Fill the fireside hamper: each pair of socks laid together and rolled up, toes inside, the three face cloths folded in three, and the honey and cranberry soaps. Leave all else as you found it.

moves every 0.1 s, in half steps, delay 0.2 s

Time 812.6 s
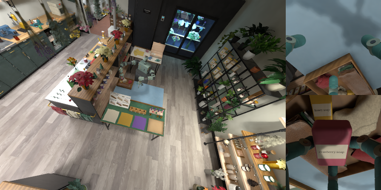C555 R451937650517598488593488535053t500463646i529515646m471516646e446890727 L551913589500600500477500403099t500558647i550471647m450471646e619855612

R477536494
hold
hold
R504496502499500503500
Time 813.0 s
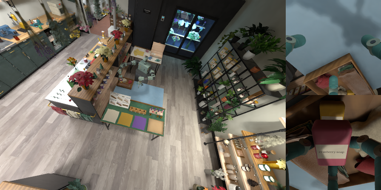C555 R445946648518598489591488541053t500463646i529515646m471516646e448894724 L551913589500600500477500403099t500558647i550471647m450471646e619855612

hold
hold
hold
R501500502
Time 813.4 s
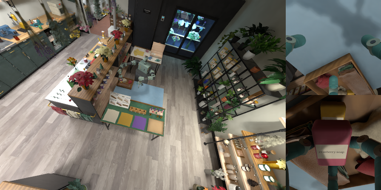C555 R445947648517598489591489541053t500463646i529515646m471516646e448894724 L551913589500600500477500403099t500558647i550471647m450471646e619855612

R502506503
R502510503
R502510503
R501508504
R501510504
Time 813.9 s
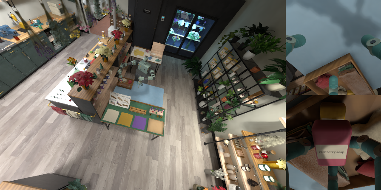C555 R445948648517598489591489541053t500463646i529515646m471516646e448895725 L551913589500600500477500403099t500558647i550471647m450471646e619855612

R501510504
R502510503
R502510503
R502510503
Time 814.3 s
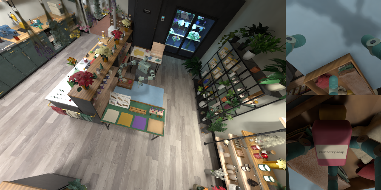C555 R445951649517598489591489541053t500463646i529515646m471516646e448896725 L551913589500600500477500403099t500558647i550471647m450471646e619855612

R501510504
R501510504
R501510504
R502510503
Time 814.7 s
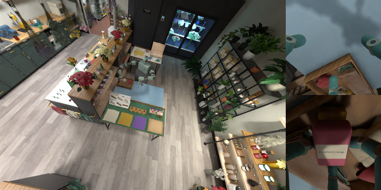C555 R445953649517598489591489541053t500463646i529515646m471516646e448898725 L551913589500600500477500403099t500558647i550471647m450471646e619855612

R502510503
R502510503
R502510503
R501508502
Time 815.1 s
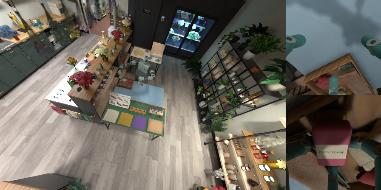C555 R444956649517598489591489541053t500463646i529515646m471516646e448899726 L551913589500600500477500403099t500558647i550471647m450471646e619855612

R501506502
R501504502
R502504503
R502504503
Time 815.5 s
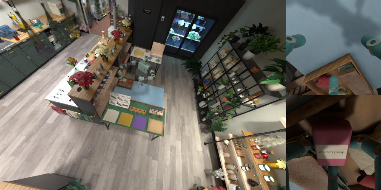C555 R444957649517598489591489541053t500463646i529515646m471516646e448900726 L551913589500600500477500403099t500558647i550471647m450471646e619855612

R502502503
R503502501
R503502501
R503504501
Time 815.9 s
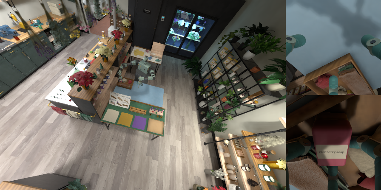C555 R444959649517598489591489541053t500463646i529515646m471516646e448901726 L551913589500600500477500403099t500558647i550471647m450471646e619855612

R501506502
R501496502t501515496i487486494
hold
R503496501
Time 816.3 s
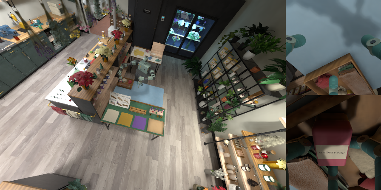C555 R444959649517598489591489541053t500463646i529516646m471516646e448901726 L551913589500600500477500403099t500558647i550471647m450471646e619855612

hold
hold
hold
Rt501511497i490491496m506496498
Rt500503499i497497499m502499499
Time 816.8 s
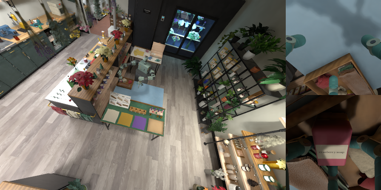C555 R444959649517598489591489541053t500463646i529515646m471516646e448901726 L551913589500600500477500403099t500558647i550471647m450471646e618855612

Rt500499500i501500500m499500500
Rt500498500i502501500m498501500
Rt500498500m498501500
Ri501500500
Rt500497500i503501500m497502500
hold
Rt500499500i503502500m497502500
Ri503503500m497502500
Ri503503501m497502501
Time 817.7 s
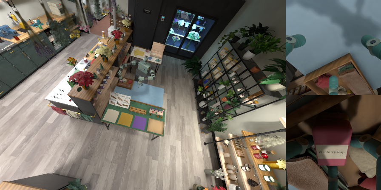C555 R444959649517598489591489541062t500458646i533518646m467518646e448901725 L551913589500600500477500403099t500558647i550471647m450471646e619855612

Rt500500501
hold
Rm500501500
hold
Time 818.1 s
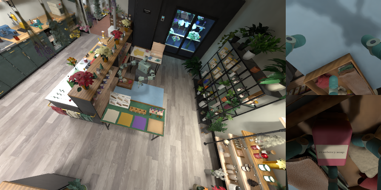C555 R444959649517598489591489541068t500458647i537521647m463520647e448901726 L551913589500600500477500403099t500558647i550471647m450471646e619855612

hold
R502488503
R502478503
R501470502
R501470502
R501470502
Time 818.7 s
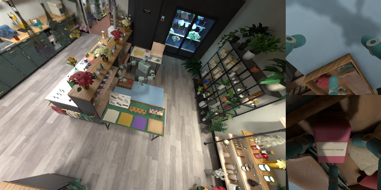C555 R444957649517598489591489541068t500458647i537521647m464521647e448900726 L551913589500600500477500403099t500558647i550471647m450471646e619855612

R501468502t500498500i501501500m498501500
R501460502
R501450502
R503444501
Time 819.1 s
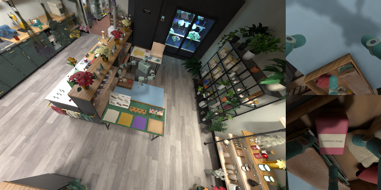C555 R444952649517598489591489541070t500457647i537521647m463521647e448897726 L551913589500600500477500403099t500558647i550471647m450471646e619855612

R505442504t500496500i504502500m497502500
R509438511503504501500t500488500i511506500m490506500
R516434518505510504500t500480500i518510500m483510500
R523432524506514506500t500480500i518511500m482510500
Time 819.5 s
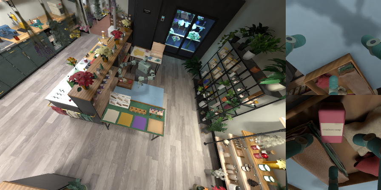C555 R444942649517598489591489541075t500454647i539522647m461523647e447892725 L551913589500600500477500403099t500558647i550471647m450471646e619855612

R524430525506516506500
R525430527506516506500
R524430525506514506500
R524432525506514506500
